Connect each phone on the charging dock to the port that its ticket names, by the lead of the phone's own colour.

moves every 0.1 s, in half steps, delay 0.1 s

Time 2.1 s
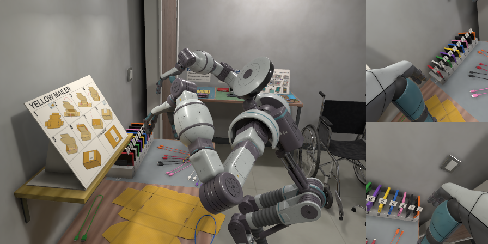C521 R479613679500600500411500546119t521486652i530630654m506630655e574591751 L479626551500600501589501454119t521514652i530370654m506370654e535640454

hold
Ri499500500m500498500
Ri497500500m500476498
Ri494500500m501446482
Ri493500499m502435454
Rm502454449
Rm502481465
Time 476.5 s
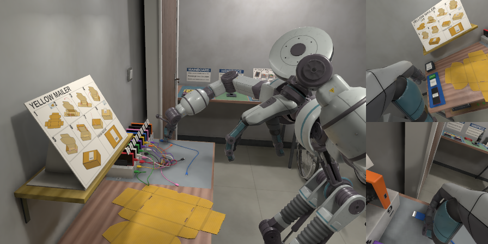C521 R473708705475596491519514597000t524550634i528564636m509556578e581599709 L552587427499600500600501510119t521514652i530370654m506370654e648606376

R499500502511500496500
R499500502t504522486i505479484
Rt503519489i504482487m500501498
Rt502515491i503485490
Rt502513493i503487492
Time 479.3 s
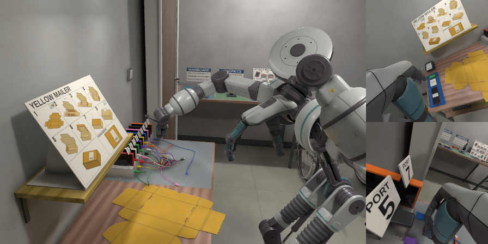C521 R462702700481598500530506595000t524549634i528564636m509556578e564597700 L552588427499600500600501510119t521514652i530370654m506370654e648606376

R492500504500490500500
R491500505500488500500t502516491i503485489
R489500504500488500500t503518489i504483487
R489500501498492499500t503520487i504481485
Rt504522486i505478484
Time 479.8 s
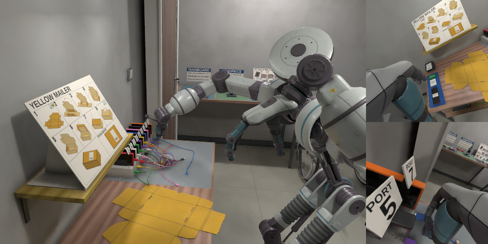C521 R462703702482598499523506597000t524550634i528564636m509556578e565598700 L553587427499600500600501510119t521514652i530370654m506370654e648606376

R488500499500498500500t504525484i505476482
Rt505526483i506476481
hold
hold
R492500497
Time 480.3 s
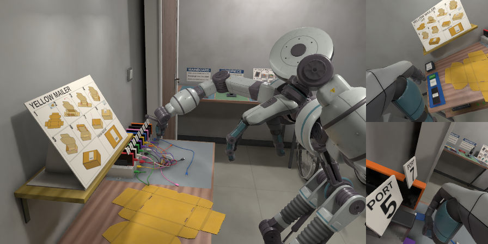C521 R462702702482598498521506598000t524550634i528565636m509556578e565597700 L553587427499600500600501510119t521514652i530370654m506370654e648606376

R497500498i506475480
R505500497
R512500497
R514500498
R511500499t504522485i505478483m500501499
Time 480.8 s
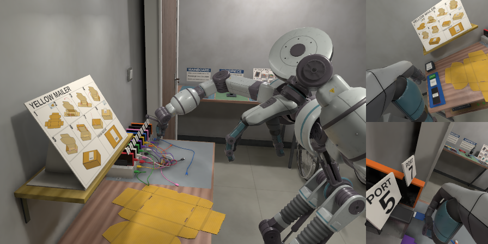C521 R463702701482598498521506598000t524550634i528565636m509556578e567597701 L552588427499600500600501510119t521514652i530370654m506370654e648606376

R506500499t503518488i504481486m500501498
Rt502515491i503485489m500501497
Rt502513492i503487491m500500499
Rm500500501
hold
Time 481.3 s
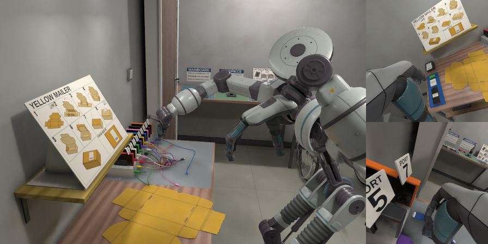C521 R464702701482598498521506598000t524550634i528565636m509557576e568597702 L552588427499600500600501510119t521514652i530370654m506370654e648606376

hold
R502500501494500501500m500499501
R502500501486500502500
R502500504475500503500
R502502504469500504500
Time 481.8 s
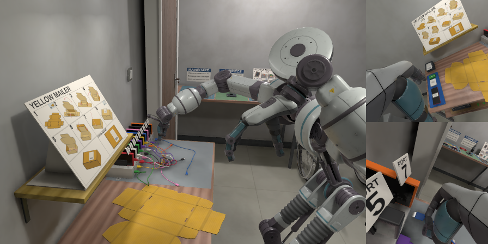C521 R464703701482598494521510597000t524550634i528565636m509556578e569598703 L552588427499600500600501510119t521514652i530370654m506370654e648606376

R502502504465500503500i503486490
R502502504464500504500t502514492
R500500503464500504500t502515491i503485489
R502500504466500504500t503518489i504482487
R500498503474500505500t503520487i504480485
